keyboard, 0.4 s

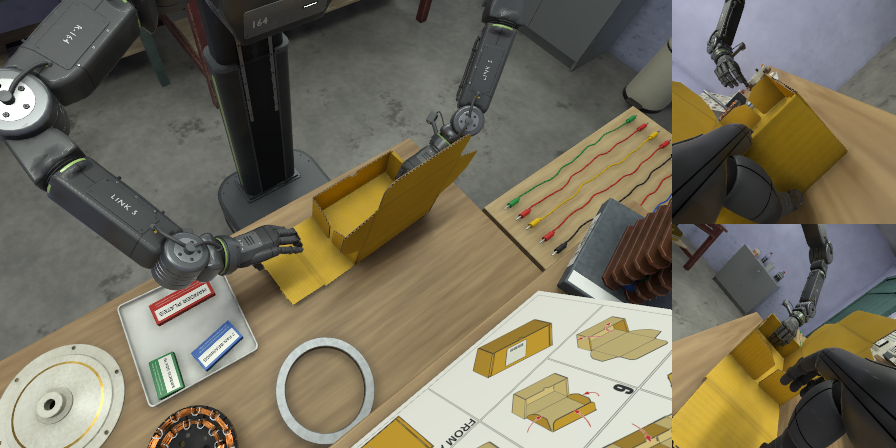R -74 676 302, 34 94 8, 75 -32 58, 68, tips 13 -2 105, 18 78 106, 4 79 105, -11 80 102, -24 81 89. L 213 763 530, -18 97 -15, 79 23 57, 6, tips 14 -29 103, 17 -47 104, 4 -48 104, -11 -47 102, -23 -53 91. Base. Camera 778, 5 88 48, 100 -6 0

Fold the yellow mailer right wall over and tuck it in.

R> d11 f35 w9 q1 x7 thumb 0 8 0 index 0 -5 0 middle 0 -3 0 ring 0 -2 0 little 1 -2 0 L> d1 k2 j3 x6
